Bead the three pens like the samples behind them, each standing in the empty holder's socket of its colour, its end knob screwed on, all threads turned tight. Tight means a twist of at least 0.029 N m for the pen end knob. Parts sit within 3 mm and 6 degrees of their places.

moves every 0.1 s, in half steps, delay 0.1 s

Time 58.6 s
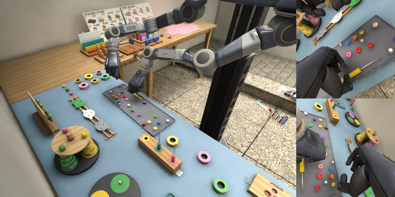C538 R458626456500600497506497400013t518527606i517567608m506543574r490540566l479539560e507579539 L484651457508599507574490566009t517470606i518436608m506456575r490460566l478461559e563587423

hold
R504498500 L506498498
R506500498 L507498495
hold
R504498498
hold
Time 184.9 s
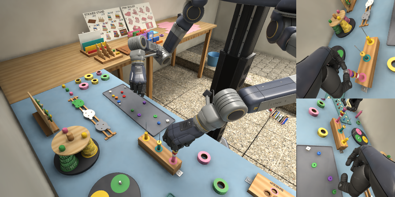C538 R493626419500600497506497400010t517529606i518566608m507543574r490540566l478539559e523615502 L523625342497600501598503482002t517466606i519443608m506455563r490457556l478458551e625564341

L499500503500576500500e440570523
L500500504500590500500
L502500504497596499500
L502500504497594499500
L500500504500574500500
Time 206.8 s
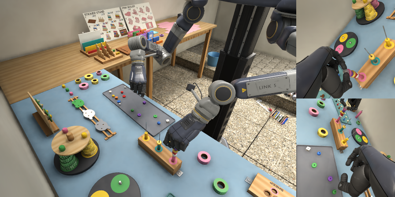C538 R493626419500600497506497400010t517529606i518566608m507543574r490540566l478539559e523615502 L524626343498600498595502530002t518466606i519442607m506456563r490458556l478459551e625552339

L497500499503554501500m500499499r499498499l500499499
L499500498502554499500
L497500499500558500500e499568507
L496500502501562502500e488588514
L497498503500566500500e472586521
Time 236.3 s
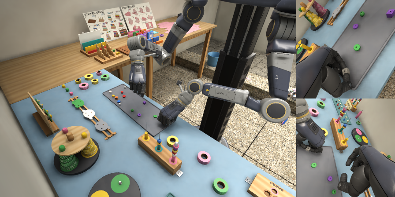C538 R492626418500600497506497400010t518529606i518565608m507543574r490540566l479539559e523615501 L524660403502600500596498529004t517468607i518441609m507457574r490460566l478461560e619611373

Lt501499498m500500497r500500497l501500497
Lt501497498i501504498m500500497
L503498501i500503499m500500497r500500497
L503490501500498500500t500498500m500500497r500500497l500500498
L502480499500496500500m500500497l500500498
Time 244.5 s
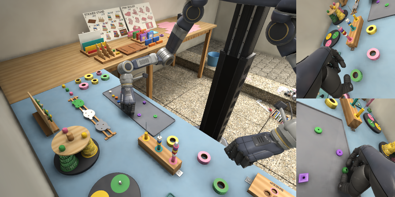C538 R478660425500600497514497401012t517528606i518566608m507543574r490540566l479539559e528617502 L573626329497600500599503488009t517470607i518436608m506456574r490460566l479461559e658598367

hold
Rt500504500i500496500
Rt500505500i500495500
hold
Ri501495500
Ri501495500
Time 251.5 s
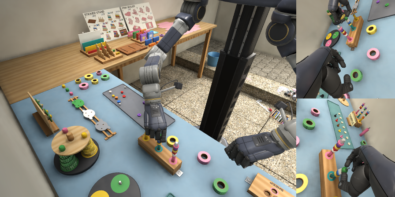C538 R510631357501600497515497401010t518529607i519562608m507545566r490541559l478541554e510596459 L573626328497600501599503488009t517470607i518436608m506456574r490460566l479461559e658599367

Ri499504500m500500505
Rm499499505r500500502l500500502
Ri499500500
Rt499501500m500500502r500500502l500500502
Rm500500501r500500502
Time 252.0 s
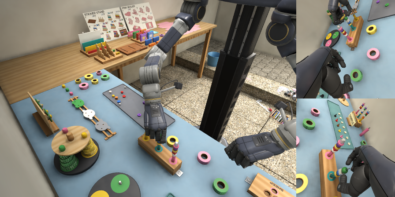C538 R510631357501600497515497401014t517526607i517567608m506543573r490541563l478541557e510596459 L573626328497600501599503488009t517470607i518436608m506456574r490460566l479461559e658599367

R499492503
R499480503m500500501r500500502l500500501
R501460502
R502438504r500499501e483472490
R498438512r500499501l501499502
R490458528500502500500
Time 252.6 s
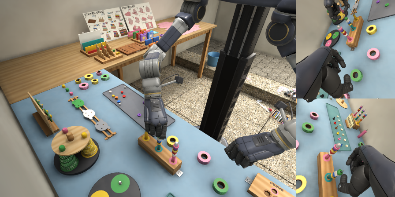C538 R510621357501600497515497401014t517527607i517567608m506543574r490541565l478540558e507592458 L573626328497600501599503488009t517470607i518436608m506456574r490460566l479461559e658598367

R482478551500504500500l501499501
R473490576500506500500
R467498592500508500500
R465500597500508500500
R467500596502508499500
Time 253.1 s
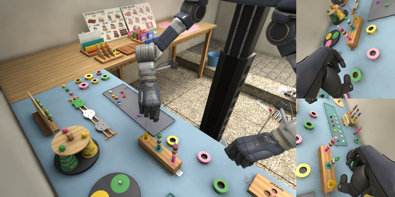C538 R503617375501600497509496400014t517527607i517567608m506543574r490540566l479539560e506600474 L573626329497600501599503488009t517470607i518436608m506456574r490460566l479461559e658598367

R467500596502508499500e508528570
R465504597501508502500e512526571
R465510597501508502500
R468522594502508499500
R469540587502508499500
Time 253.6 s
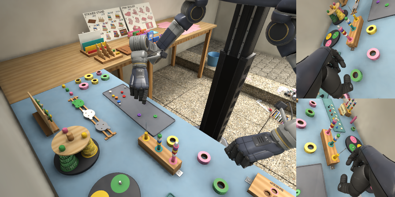C538 R493618401500600496501496400014t517527607i517567608m506543574r490540566l479539560e513609493 L573626329497600501599503488009t517470607i518436608m506456574r490460566l479461559e658599367

R474560572
R482578551500502500500
R490590532
R494596518
R499584507
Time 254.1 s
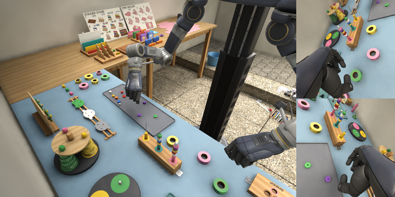C538 R488639416500600496497496400014t517527607i517567608m506543574r490540566l479539560e530618501 L573626329497600500599503488009t517470607i518436608m506456574r490460566l479461559e658599367

R499560503e519508503
R501534502
R501512502
hold
R501498502
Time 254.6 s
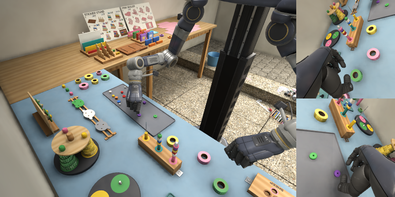C538 R488651416500600497498497400014t517527607i517567608m506543574r490540566l479539560e533619501 L573626329497600500599503488009t517470607i518436608m506456574r490460566l479461559e658599366

hold
R501510502
R501532502
R503544503
R503542503501500502500
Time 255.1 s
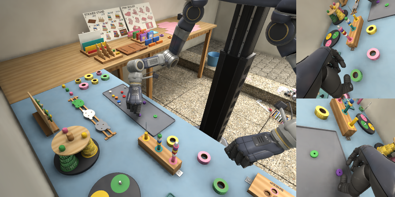C538 R488657416500600497498497400014t517527607i517567608m506543574r490540566l479539560e535620501 L573626329497600500599503488009t517470607i518436608m506456574r490460566l479461559e658599366

R501528502
R501512502
hold
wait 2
Rt501505500i501495500
hold
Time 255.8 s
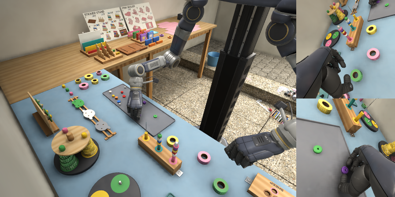C538 R488661416499600497498497400013t517527607i517567608m506543574r490540566l479539560e537621501 L573626329497600500599503488009t517470607i518436608m506456574r490460566l479461559e658599366

Ri501494500
Ri500494500
Ri501495500
Rt500498499i500499499
Rt500501498i501497498m500500498r500500498l500500498
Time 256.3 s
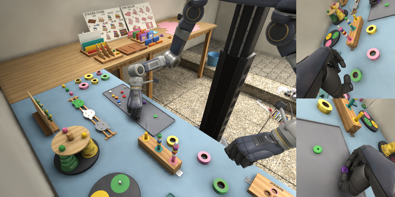C538 R488660416499600497498497400006t518531607i518560609m506543574r490540566l479539560e537621501 L573626329497600500599503488009t517470607i518436608m506456574r490460566l479461559e658599366

Ri500498498m500500497r500500497
R501494502t500503499i500496499m500500497l500500497
R501486502m500500497r500500497
R502474499m500500497r500500497l501500498
R504458494i501496498m500500497l500501498
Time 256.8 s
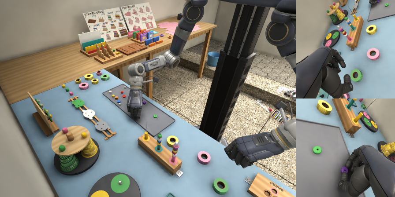C538 R488659416499600497497497400006t518531607i518560609m506544570r490540562l479539557e536620501 L573626329497600500599503488009t517470607i518436608m506456574r490460566l479461559e658599366

R515446479
R529438455m500501498r500501498l500501498
R537436439
R539436434e443476472
R539438432
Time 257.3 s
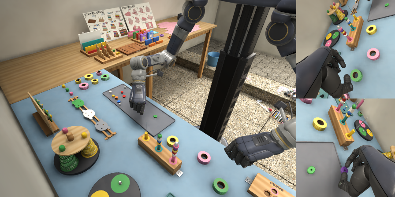C538 R494643405499600497498497400006t518531607i518560609m506544567r491541559l479541554e525616496 L573626329497600500599503488009t517470607i518436608m506456574r490460566l479461559e658599366

R539438432
R538440430
R534446425
R529454419
R524462412
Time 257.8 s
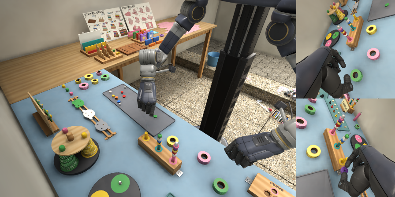C538 R504627384499600498498498400006t518531607i518560609m506545567r491541559l479541554e512607479 L573626329497600500599503488009t517470607i518436608m506456574r490460566l479461559e658599367

R518470408
R511478408
R506488422
R502494443e496466454
R500498470
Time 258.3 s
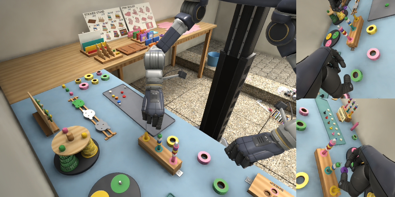C538 R508621360500600498498498400006t518531607i518560609m506545567r491541559l479541554e508595459 L573626328497600501599503488009t517470607i518436608m506456574r490460566l479461559e658599367

R499500492
R499500503
hold
hold
hold
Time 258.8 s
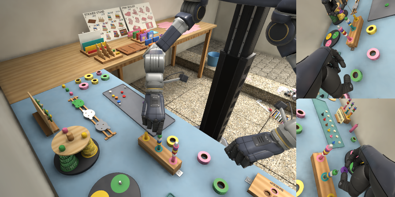C538 R508621357499600497498497400006t518531607i518560609m506545567r491541559l479541554e508594458 L573626329497600501599503488009t517470607i518436608m506456574r490460566l479461559e658599367

R507504501
R512508502
R510510502
R503508503
R500508504
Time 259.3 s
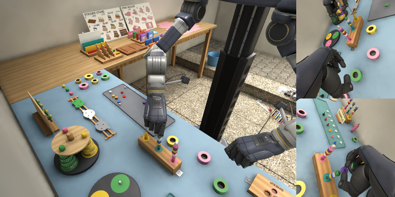C538 R510623356499600497498497400006t518531607i518560609m506545567r491541559l479541554e509595459 L573626328497600501599503488009t517470607i518436608m506456574r490460566l479461559e658599367

R500506504
R499506503
R499506503
R501508502
R501512502
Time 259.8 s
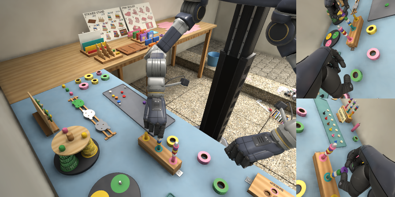C538 R509625357499600497497497400006t518531607i518560609m506545567r491541559l479541554e510596459 L573626328497600501599503488009t517470607i518436608m506456574r490460566l479461559e658599367

R502512504
R500510504
R499506503
hold
hold
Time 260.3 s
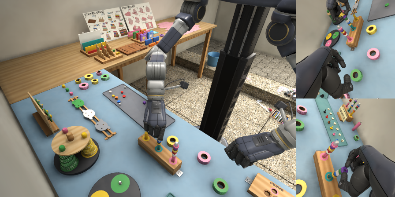C538 R509628356499600497498497400006t518531607i518560609m506545567r491541559l479541554e510597459 L573626328497600501599503488009t517470607i518436608m506456574r490460566l479461559e658599367

hold
Rt499501500i500498499
Rt500500501i500499500
Rt500498500i500502500
Rt500496501i500503500
Rt500495500i500505500
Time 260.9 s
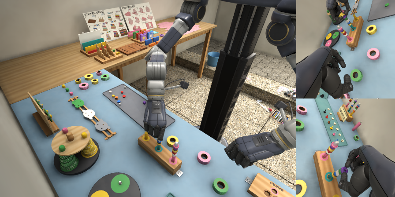C538 R509628356499600497498497400007t518530607i518561609m506545567r491541559l479541554e510597459 L573626328497600501599503488009t517470607i518436608m506456574r490460566l479461559e658599367

Rt500498499i499506499m500499503r500500502l500499502
Rm500499505l500498503
Ri500502499m500500505
Rm500500504r500500502l501499503
Ri500499500
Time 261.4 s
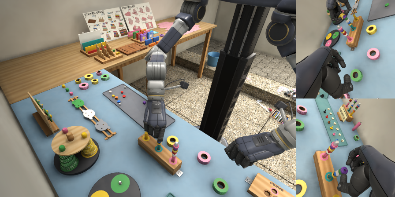C538 R509628356499600497498497400013t518527606i518567607m506544572r491541561l479539556e510597459 L573626328497600501599503488009t517470607i518436608m506456574r490460566l479461559e658599367

R500490504m500500502r499500502
R500476504r499500502l500500501
R500462504l500500501
R499448507r500500502
R493452525500496500500r500500502
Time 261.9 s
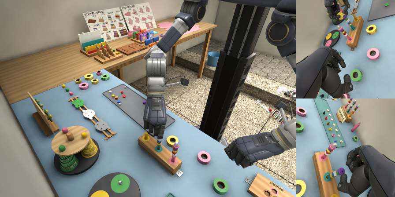C538 R509622357499600497498497400013t518527606i517566608m506544574r490541564l479539559e509594458 L573626328497600501599503488009t517470607i518436608m506456574r490460566l479461559e658599367

R482474551500488500500
R472494577500480500500
R465498593499474498500e483520568
R464500600501472497500
R464500600502472499500
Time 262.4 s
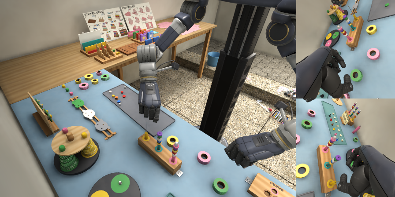C538 R502617375500600497514497401013t518527606i517566608m506544574r490541566l479539559e505599474 L573626329497600501599503488009t517470607i518436608m506456574r490460566l479461559e658599367

R466500599500472500500
R466500601502472499500
R465500602502472499500
R462500601500472500500
R464500600500472500500e496496552
